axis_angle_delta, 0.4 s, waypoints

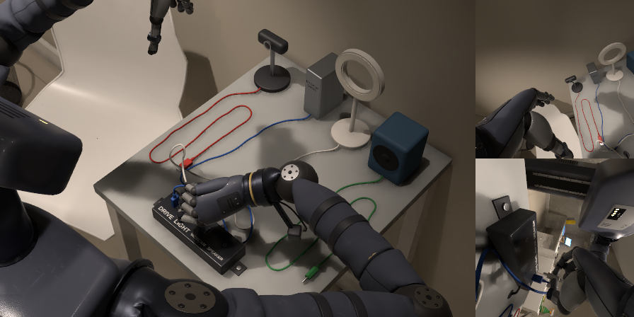R 394 -34 82, 29 83 -47, -94 35 5, 0, tips 18 35 106, 19 56 108, 6 45 63, -10 43 56, -22 42 51. L 546 59 337, 0 0 -100, -100 0 0, 96, tips 15 12 123, 21 -106 124, 4 -106 125, -13 -107 122, -28 -104 102. Camera -234 -465 1090, 57 30 -77, 43 -90 -2

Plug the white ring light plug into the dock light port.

right position: 0.0 0.2 -0.3; rotation: 0.39 -0.80 0.45 3.3; gripper: 0.0; thumb: 0.0 0.5 -0.3; index: 0.0 -0.5 -0.3; middle: 0.0 0.0 0.0; ring: 0.0 0.0 0.0; little: 0.1 -0.1 0.1
left position: 0.0 0.0 0.0
